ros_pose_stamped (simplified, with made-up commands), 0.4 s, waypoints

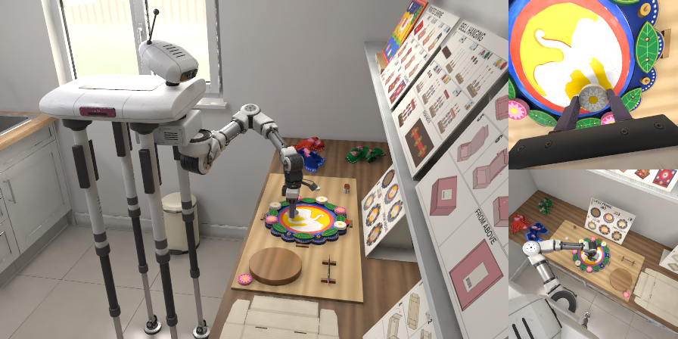R 620 50 73, 0 0 -100, 1 -100 0, 49. Base. Camera 774 -1497 1005, -18 89 -43, 98 19 -2
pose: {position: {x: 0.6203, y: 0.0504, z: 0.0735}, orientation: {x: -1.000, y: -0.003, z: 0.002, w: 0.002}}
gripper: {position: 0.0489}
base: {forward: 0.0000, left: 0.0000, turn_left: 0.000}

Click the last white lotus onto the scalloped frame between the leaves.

pose: {position: {x: 0.6189, y: -0.0420, z: 0.0694}, orientation: {x: -1.000, y: -0.003, z: 0.002, w: 0.001}}
gripper: {position: 0.0392}
base: {forward: 0.0000, left: 0.0002, turn_left: 0.000}
